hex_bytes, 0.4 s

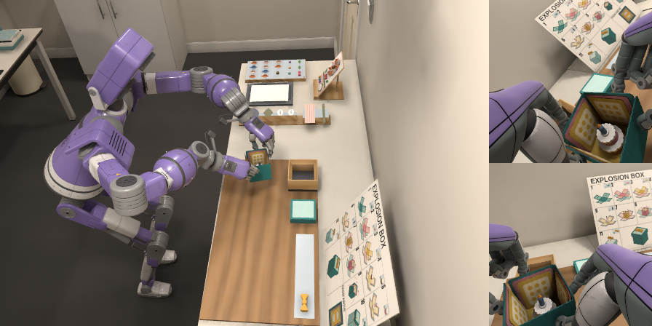R -89 1124 1086, 36 78 52, 84 -3 -54, 19, tips 15 23 124, 15 71 125, 6 43 72, -10 40 65. L -38 1120 1161, 6 100 -4, -83 8 55, 22, tips 15 -21 124, 15 -72 126, 6 -43 73, -10 -41 65. Base. Camera 1269, -7 71 70, 100 10 0

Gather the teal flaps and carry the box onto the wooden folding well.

9BA81593B6F4811906CF88008008008008008008008008008008008005E87717D58287F2968C6F800800800800800800800800800800800800800800800
